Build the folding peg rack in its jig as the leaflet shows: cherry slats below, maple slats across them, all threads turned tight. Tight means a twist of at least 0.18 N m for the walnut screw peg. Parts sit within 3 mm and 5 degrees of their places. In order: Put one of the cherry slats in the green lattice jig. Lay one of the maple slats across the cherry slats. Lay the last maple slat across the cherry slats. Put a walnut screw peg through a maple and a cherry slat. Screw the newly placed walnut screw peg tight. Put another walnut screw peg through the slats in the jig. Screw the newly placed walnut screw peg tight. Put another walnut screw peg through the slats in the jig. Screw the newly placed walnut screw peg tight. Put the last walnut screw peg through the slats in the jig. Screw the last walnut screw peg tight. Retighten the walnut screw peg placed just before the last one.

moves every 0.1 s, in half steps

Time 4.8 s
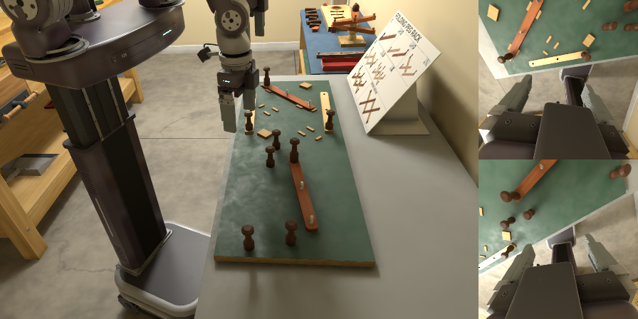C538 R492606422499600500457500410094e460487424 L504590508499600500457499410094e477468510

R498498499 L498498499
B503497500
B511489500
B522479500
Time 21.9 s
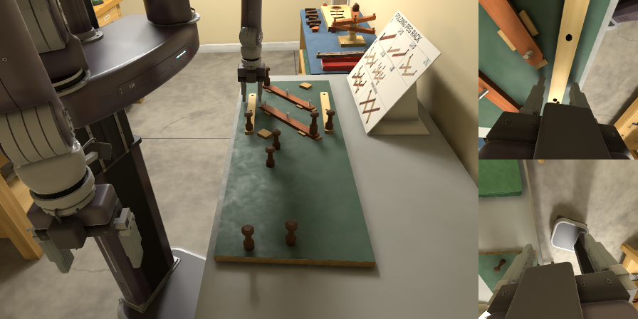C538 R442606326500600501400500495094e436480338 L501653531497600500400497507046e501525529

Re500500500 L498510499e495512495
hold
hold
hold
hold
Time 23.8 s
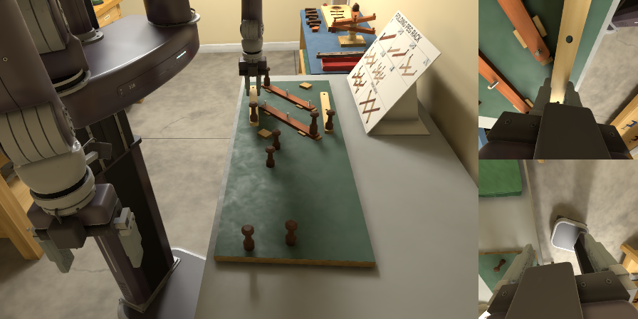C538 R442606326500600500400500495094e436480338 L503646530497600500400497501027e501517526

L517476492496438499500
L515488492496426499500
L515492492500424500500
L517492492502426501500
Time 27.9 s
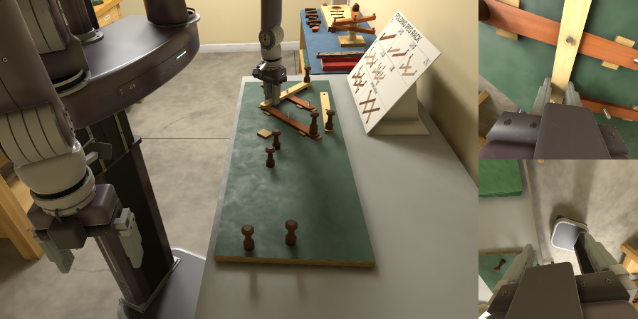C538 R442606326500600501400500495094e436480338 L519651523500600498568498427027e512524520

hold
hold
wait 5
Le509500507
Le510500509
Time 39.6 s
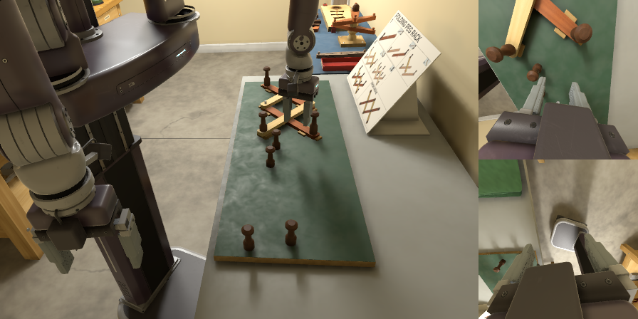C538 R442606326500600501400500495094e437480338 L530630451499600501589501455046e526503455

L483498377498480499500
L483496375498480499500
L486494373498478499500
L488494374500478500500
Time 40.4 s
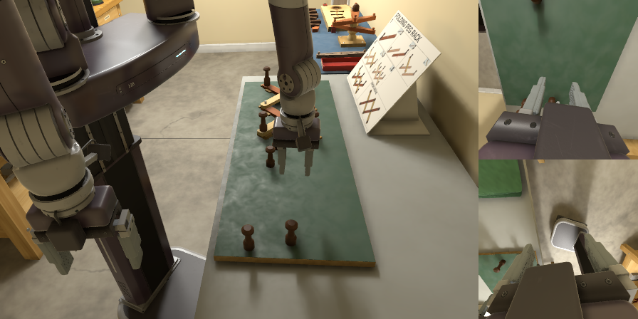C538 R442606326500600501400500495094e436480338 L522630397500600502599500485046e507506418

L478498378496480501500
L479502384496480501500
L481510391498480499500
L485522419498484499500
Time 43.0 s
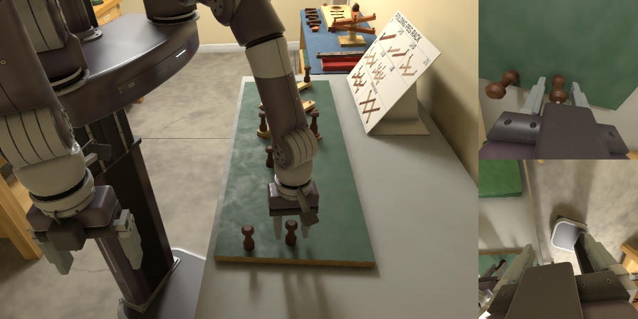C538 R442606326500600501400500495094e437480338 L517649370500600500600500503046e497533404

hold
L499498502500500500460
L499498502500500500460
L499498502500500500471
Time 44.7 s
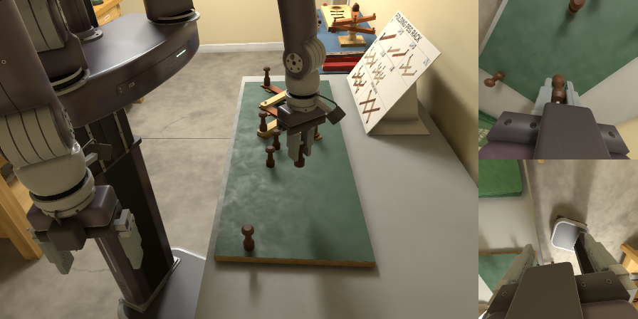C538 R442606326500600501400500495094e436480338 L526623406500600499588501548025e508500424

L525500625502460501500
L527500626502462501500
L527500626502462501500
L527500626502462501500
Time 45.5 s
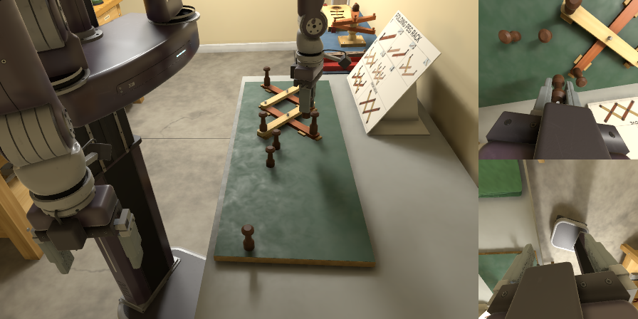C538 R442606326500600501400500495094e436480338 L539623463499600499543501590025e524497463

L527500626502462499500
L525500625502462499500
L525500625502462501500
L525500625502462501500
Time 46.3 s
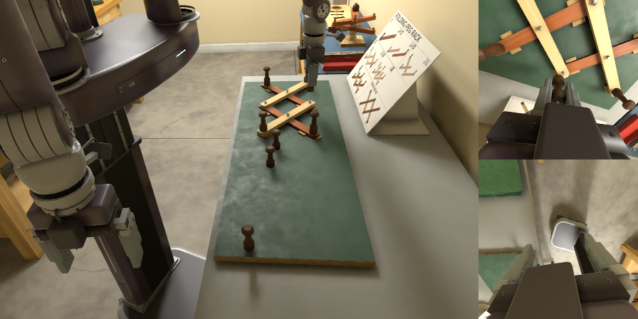C538 R442606326500600501400500495094e436480338 L551631511499600498489502599025e524507501

L505560528502486499500
L499544510
L498524501
L496508499
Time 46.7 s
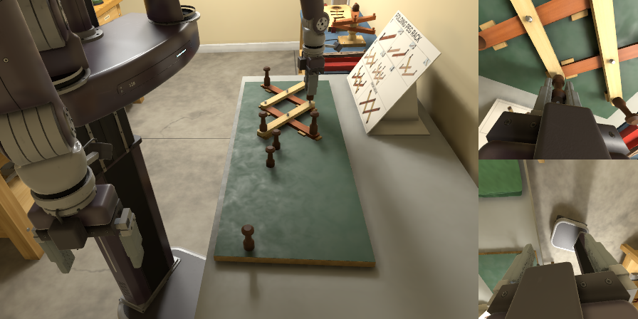C538 R442606326500600501400500495094e437480338 L551639513499600499485501599025e526517504

hold
hold
L498500499
hold
hold
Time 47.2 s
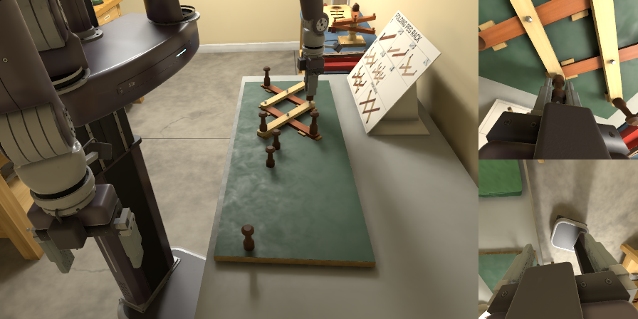C538 R442606326500600501400500495094e437480338 L551640513499600499485501599025e526517504

hold
hold
L496498499
L497498497
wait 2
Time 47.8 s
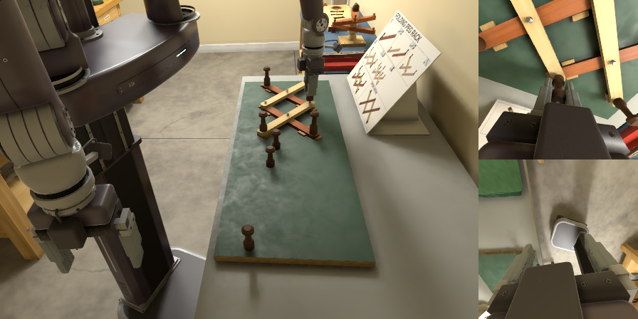C538 R442606326500600501400500495094e437480338 L551640513499600499485501599025e526517504

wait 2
L498500499
L499502498
L499508498
L498508499500526500500
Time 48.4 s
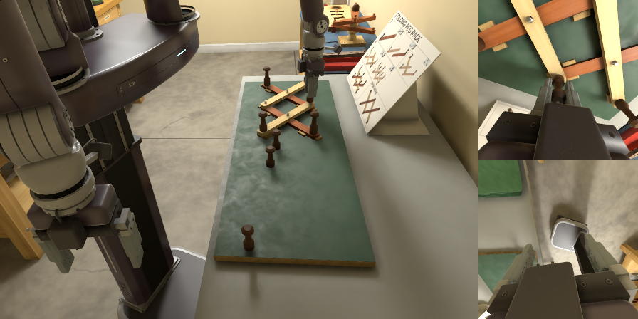C538 R442606326500600501400500495094e437480338 L551641513499600499488501599025e526518503

L498504501500568500500
L498500501500596500500
L498500499500606500500
L498500499501608498500
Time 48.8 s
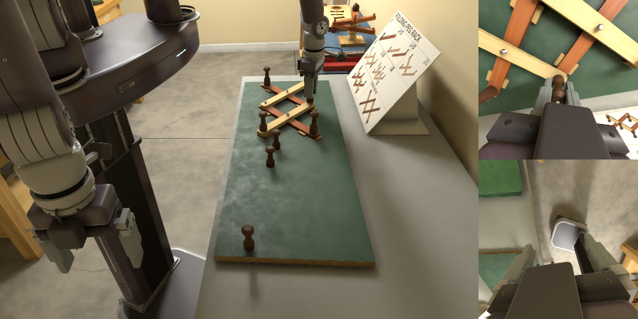C538 R442606326500600501400500495094e437480338 L551642513499600500557501582025e526519503

L498500499501608498500
L498500499500608500500
L498500499499606502500
L498500499498606501500
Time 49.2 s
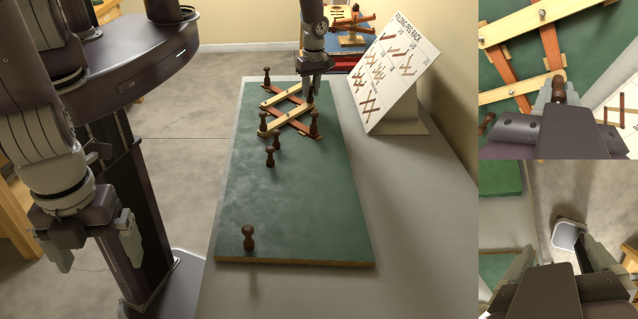C538 R442606326500600501400500495094e437480338 L551642513499600500599501514025e526519503

L498500499498608499500
L496500499500608500500
L496500499500608500500
L496500499500608500500
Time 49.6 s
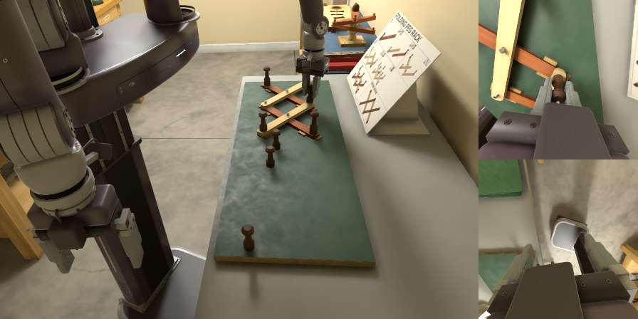C538 R442606326500600501400500495094e437480338 L551642513500600500584500445025e526519503

L496500499500606500500
L496498499499606502500
L496498499499608502500
L498500499500608500500
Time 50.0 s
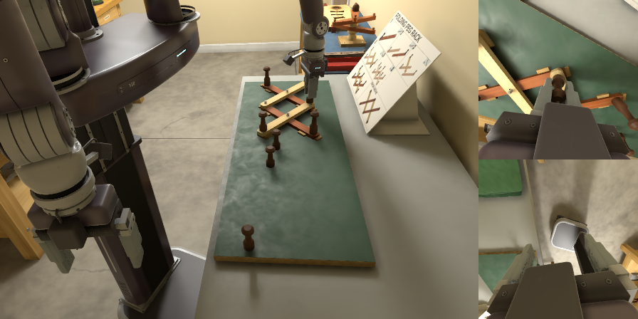C538 R442606326500600501400500495094e437480338 L551642513499600500507500400025e526519503

L498500499500608500500
L498500501498608499500
L498500501498608499500
L498500499500608500500
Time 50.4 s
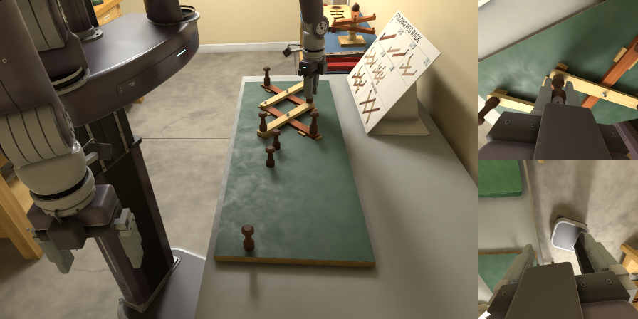C538 R442606326500600501400500495094e437480338 L551642513499600500431499427025e526520503

L498500499500606500500
L498500499500606500500
L498500501500608500500
L498500501500608500500
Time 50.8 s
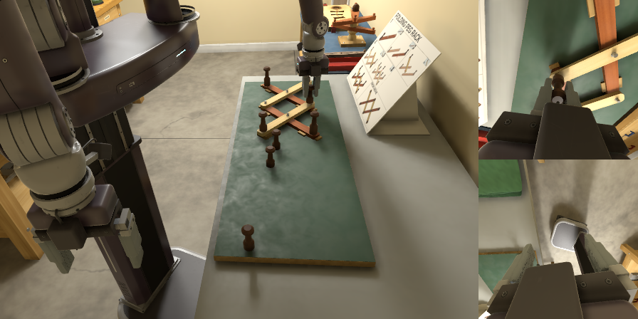C538 R442606326500600501400500495094e437480338 L551642513499600499400499501025e526520503

L498500501500608500500
L498500501500608500500
L498500499500608500500
L498500499500582500500
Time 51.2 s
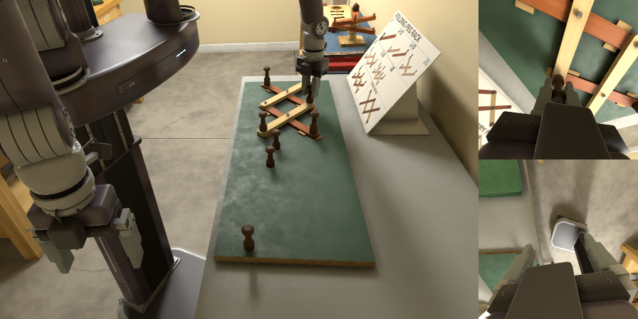C538 R442606326500600501400500495094e437480338 L551642513499600499431500572025e526520503

L498500499500538500500
L498500499500510500500
hold
hold
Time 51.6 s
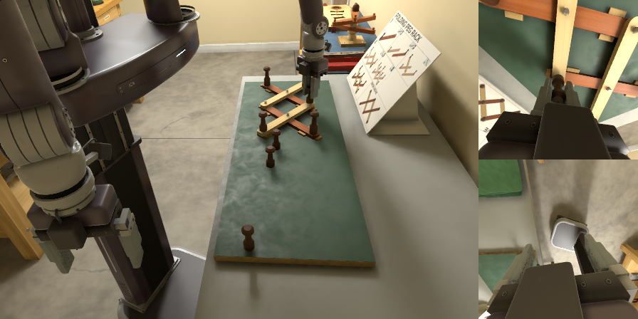C538 R442606326500600501400500495094e437480338 L551642513499600499438500579025e526520503

L498500501500450500510
L498500501500400500500
L500498500502384501500
L500498500502384501500
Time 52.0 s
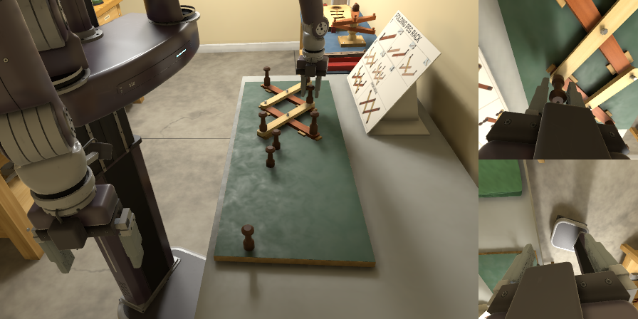C538 R442606326500600501400500495094e437480338 L551642513499600500402499520035e526520503

L498498499500384500500
L498498501500384500500
L498498501500384500500
L498498499501384498500
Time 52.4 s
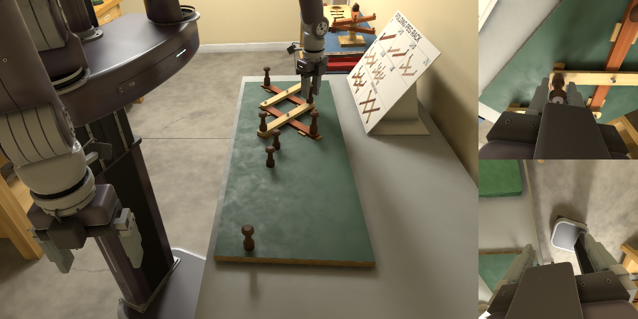C538 R442606326500600501400500495094e436480338 L551642513499600500416499446035e526520503

L498498499501384498500
L498498499500384500500
L498498499500384500500
L498498499500386500500
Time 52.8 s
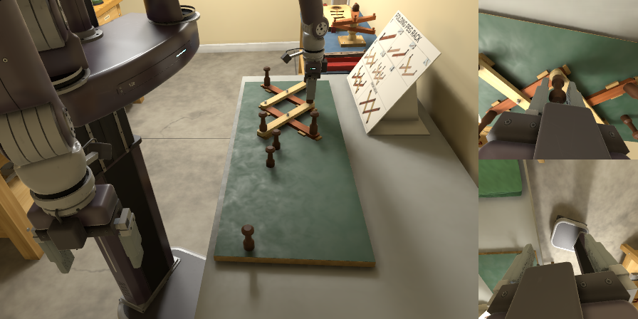C538 R442606326500600501400500495094e437480338 L551642513500600500500500400035e525520503

L498498499500386500500
L498498499500384500500
L498498501500384500500
L498498501500384500500
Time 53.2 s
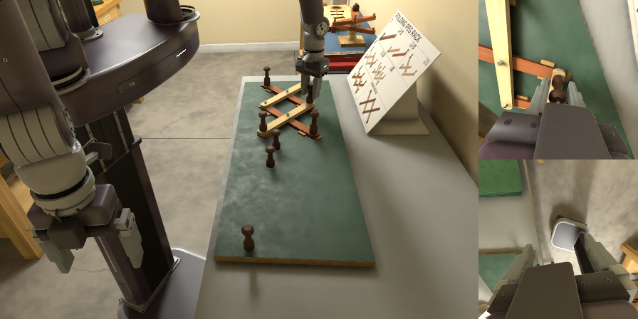C538 R442606326500600501400500495094e437480338 L551642513499600500577501437035e525520503

L498498499501384498500
L498498499501384498500
L498498499501384498500
L500498500500384500500
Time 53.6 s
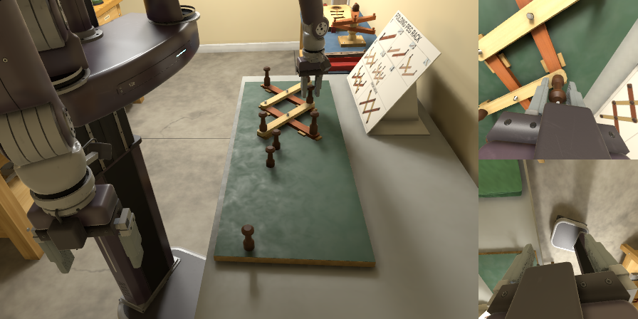C538 R442606326500600501400500495094e437480338 L551642513499600500598501520035e525520503

L500498500500384500500
L498498501501386498500
L498498499501384498500
Re499500502 L498498499500384500500e506496502
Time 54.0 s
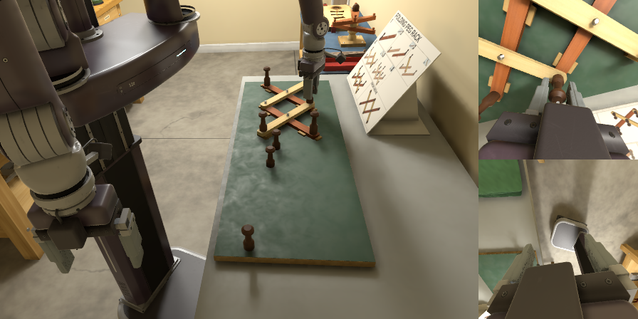C538 R442606326500600501400500495094e437480338 L551642513499600500546501589035e525520503

L498496499500384500500
L498498499500392500500
L498500499500434500500
L498498499500478500500
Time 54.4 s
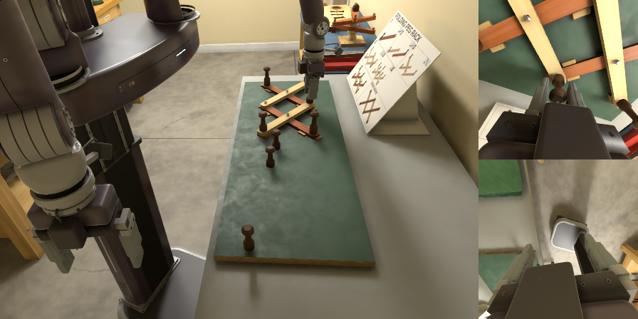C538 R442606326500600501400500495094e436480338 L551642513499600499486501599035e526520503

hold
hold
L498498501501550498465
L498500501501598498500
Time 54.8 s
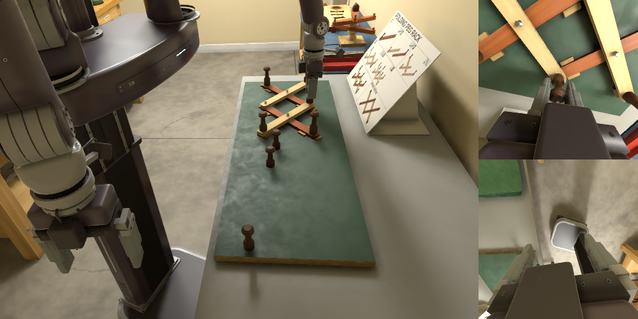C538 R442606326500600501400500495094e436480338 L551642513500600500511500599026e526520503

L498500499500616500500
L498498499500616500500
L498498501500616500500
L498498501500616500500
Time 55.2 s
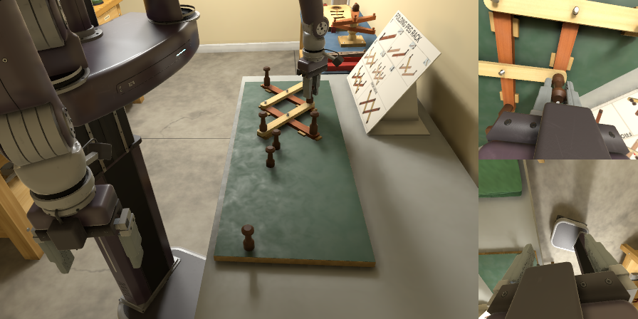C538 R442606326500600501400500495094e436480338 L551642513500600500584501554026e526520503

L498498501500616500500
L498498501500616500500
L498498501500616500500
L499498502502616501500
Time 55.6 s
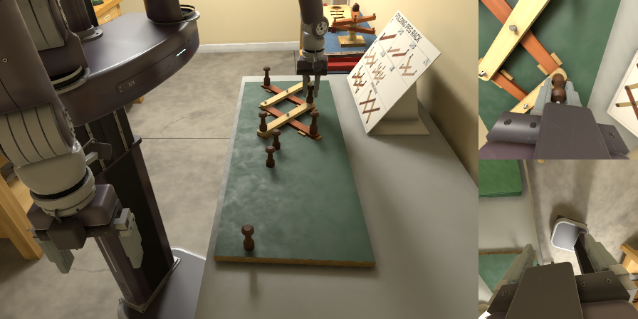C538 R442606326500600501400500495094e436480338 L551642513499600499595500469026e525520503

L499498502502616501500
L500500500500616500500
L498500499500616500500
L498500499500616500500
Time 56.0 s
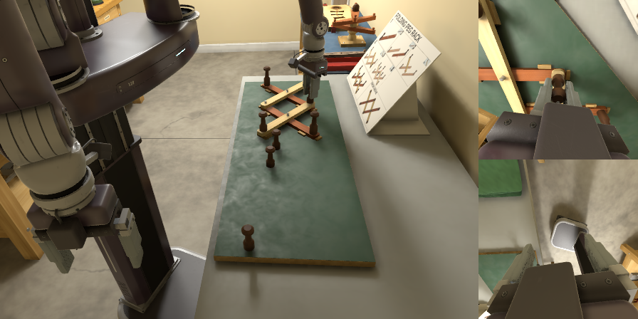C538 R442606326500600501400500495094e436480338 L551642513500600499547500411026e525520503

L498500499502616501500
L498500499502616501500
L498500499501616502500
L498500501499616502500
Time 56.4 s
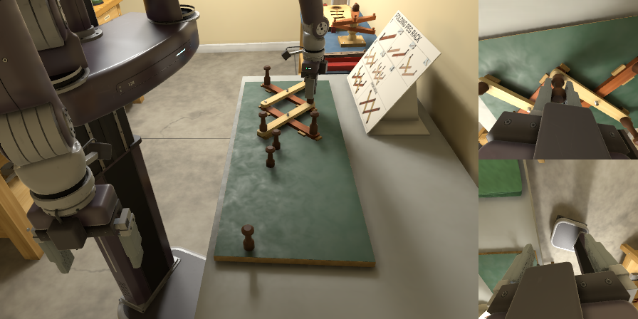C538 R442606326500600501400500495094e436480338 L551642513499600500451499413026e525520503

L498500499500616500500
L498500499500616500500
L498500499500616500500
L498500499500616500500
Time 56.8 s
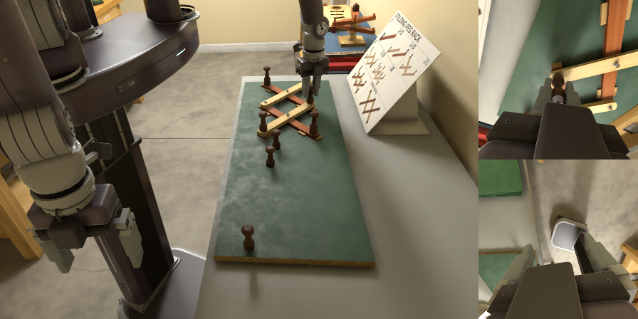C538 R442606326500600501400500495094e436480338 L551642513499600499401499483026e525521503

L499500498500616500500
L499500498500616500500
L497500497500616500500
L496498499500608500500
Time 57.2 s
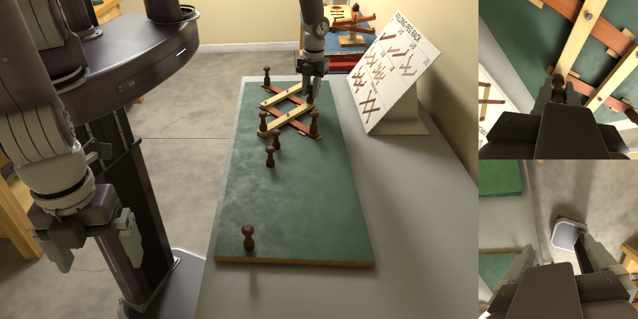C538 R442606326500600501400500495094e436480338 L551642513499600500424499565026e525521503

L496498499500568500500
hold
hold
L498498499500500500500
hold
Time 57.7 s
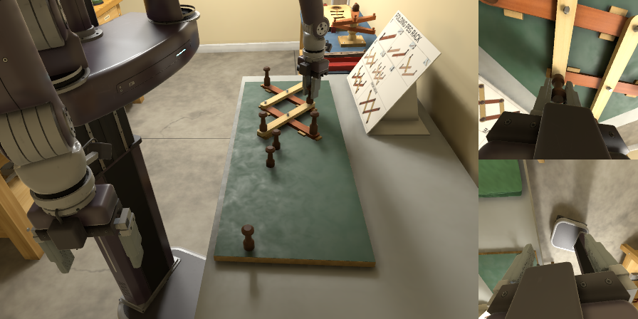C538 R442606326500600501400500495094e436480338 L551642513499600500438500579026e525521503

L498498499500492500510
Re499500502 L498498499500450500500e508498502
L498498499501408498500
L498500499501388498500
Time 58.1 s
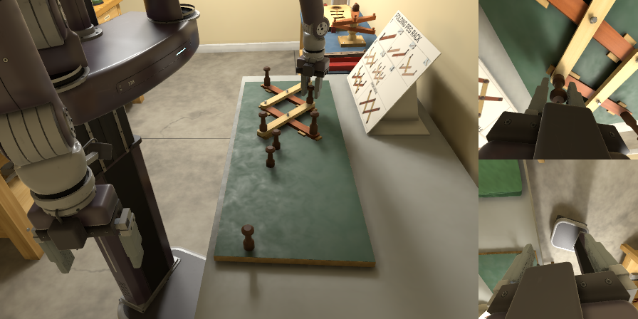C538 R442606326500600501400500495094e436480339 L551642513500600500409500542036e526520503

L496498501500384500500
L498496501500384500500
L498498499500384500500
L498500499500384500500
